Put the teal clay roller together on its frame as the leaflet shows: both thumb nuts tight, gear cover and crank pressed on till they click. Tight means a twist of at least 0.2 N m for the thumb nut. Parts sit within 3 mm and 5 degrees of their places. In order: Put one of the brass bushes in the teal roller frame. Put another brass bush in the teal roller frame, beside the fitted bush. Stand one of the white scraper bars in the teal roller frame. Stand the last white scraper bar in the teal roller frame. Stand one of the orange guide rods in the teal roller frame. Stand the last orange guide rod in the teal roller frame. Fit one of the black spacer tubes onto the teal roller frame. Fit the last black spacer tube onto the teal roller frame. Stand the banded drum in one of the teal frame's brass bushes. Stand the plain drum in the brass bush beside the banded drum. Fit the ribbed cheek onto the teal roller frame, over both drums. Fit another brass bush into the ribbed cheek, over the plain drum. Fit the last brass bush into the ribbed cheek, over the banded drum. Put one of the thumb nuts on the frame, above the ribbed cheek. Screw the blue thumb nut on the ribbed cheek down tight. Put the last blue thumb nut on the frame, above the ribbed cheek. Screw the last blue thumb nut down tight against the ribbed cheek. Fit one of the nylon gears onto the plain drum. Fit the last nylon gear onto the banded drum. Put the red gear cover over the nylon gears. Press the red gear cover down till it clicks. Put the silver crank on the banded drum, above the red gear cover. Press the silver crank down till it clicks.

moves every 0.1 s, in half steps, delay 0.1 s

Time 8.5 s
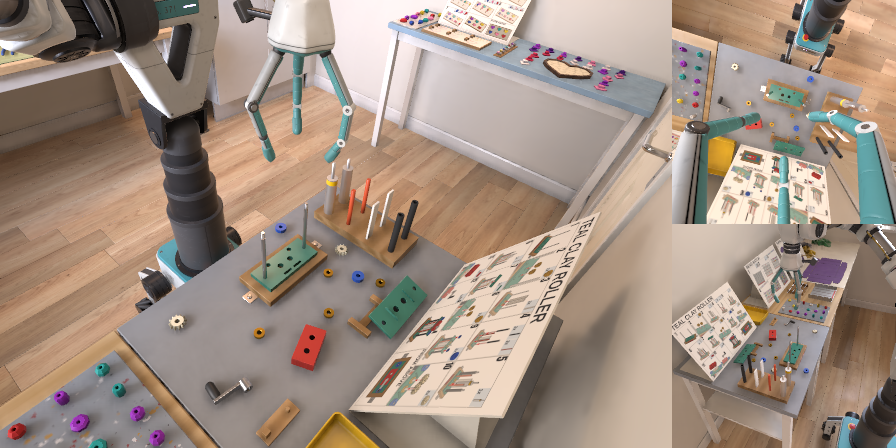C543 R492576375500600500582500558073t500459700i538522700m462522700e406510343

R515518504500512500500t500512500i489494500m511494500
R513518506500514500500t500512500i489494500m511494500
R513518506500514500500t500513500i489494500m511494500
R513518506500512500500t500506500i490494500m510494500
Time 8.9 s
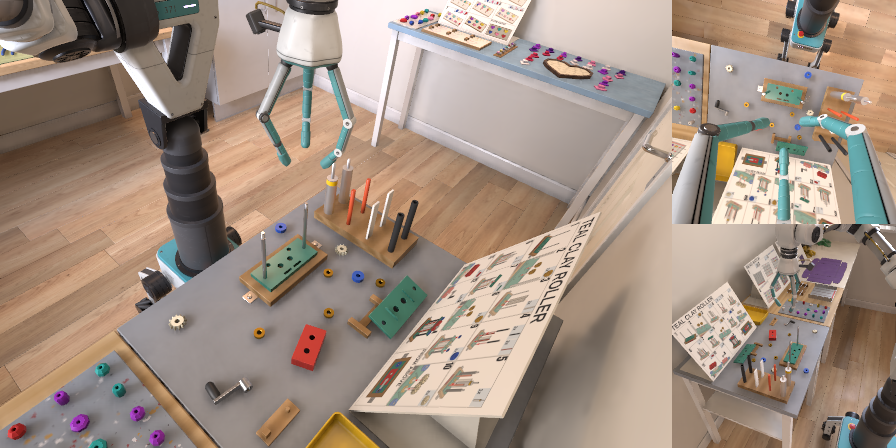C543 R494579375500600500586500552045t500473700i526515700m474515700e408510343

R515518504500512500500t500505500i495497500m505497500
R515518504498512499500t500504499i497498499m503498499
R515518504498512499500t500512497i489494496m511494496
R513518506498514499500t500501500i499499500m501499500
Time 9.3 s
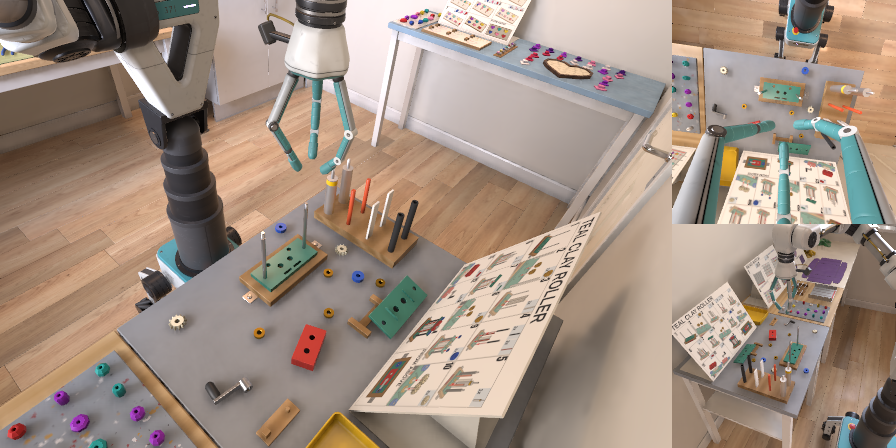C543 R497582376500600499589500546026t500482698i517510698m483510698e411511344

R513518506500514500500t500497501
R513518506500514500500e509504502
R515518504500512500500t500498500e509502502
R515518504500512500500t500499500
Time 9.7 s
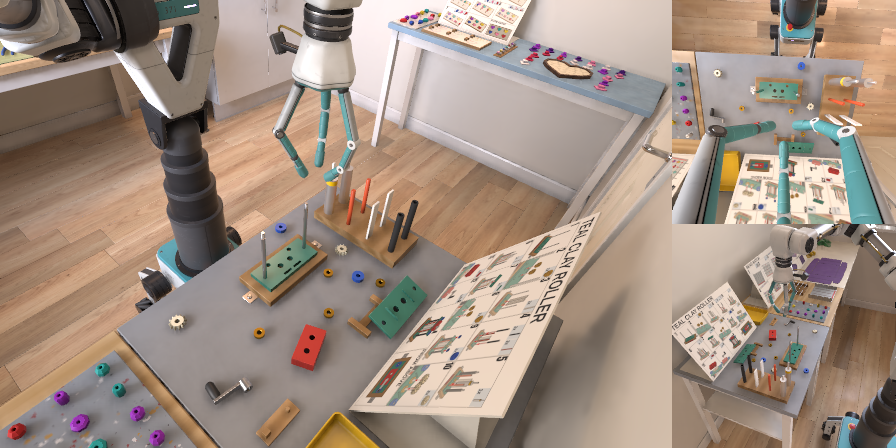C543 R499586376500600499592500538030t500479699i519511700m481511700e413512344

R515518504500512500500
R515520504500512500500
R515518504498512499500
R513518506498512499500
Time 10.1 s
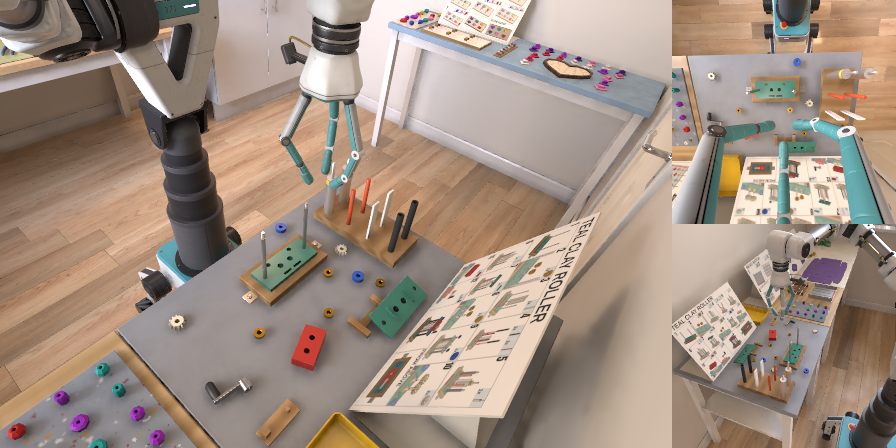C543 R502590376500600499595500531030t500478699i519511700m481511700e416513345

R513518506500514500500
R513518506500514500500
R515518504501512498500
R515520504498512499500
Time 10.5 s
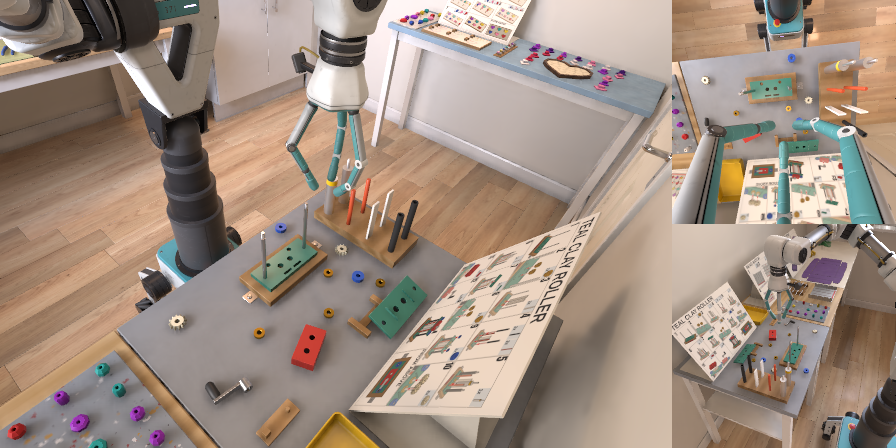C543 R504593377500600500597500524030t500478699i519511700m481511700e418514345

R515522504498514499500
R515530504500514500500
R515538504500514500500e517514501
R512546504500512500500e516516500
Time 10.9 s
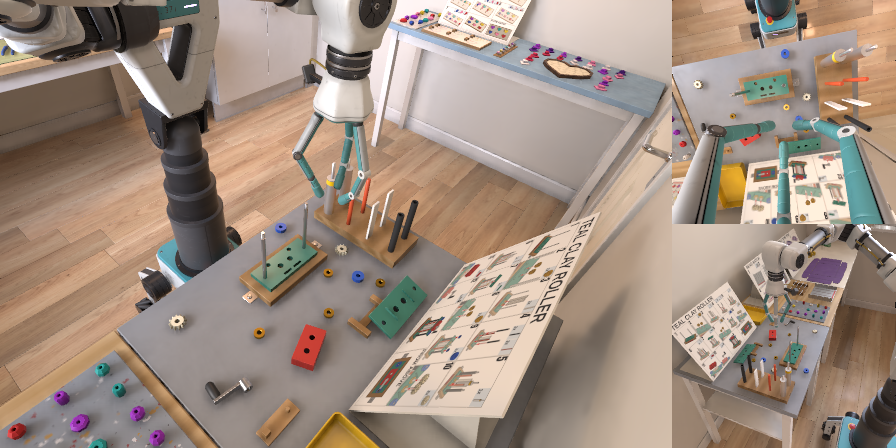C543 R507599377500600499599500515030t500478699i519511700m481511700e421516345

R512552504500510500500
R509558505501508498500
R506564505498506499500
R503568503498504499500
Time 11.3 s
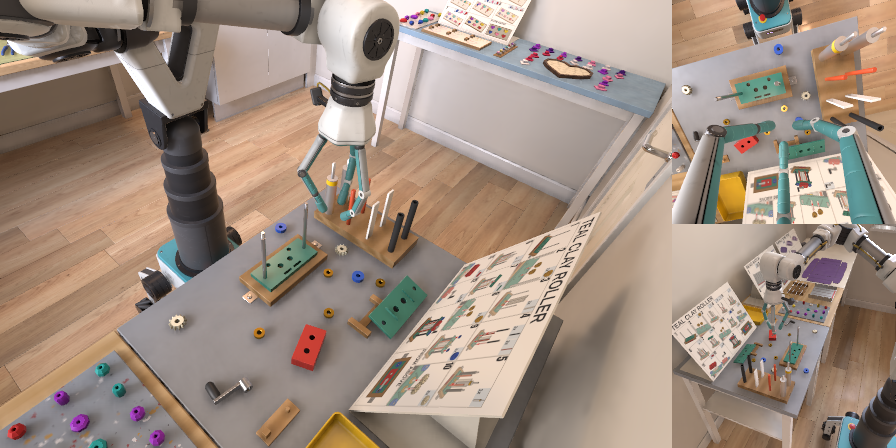C543 R508609377500600500599500510030t500478699i519511700m481511700e424520345

R502572504e512534492
R500576503e512536492
R500578503e509534492
R500578503
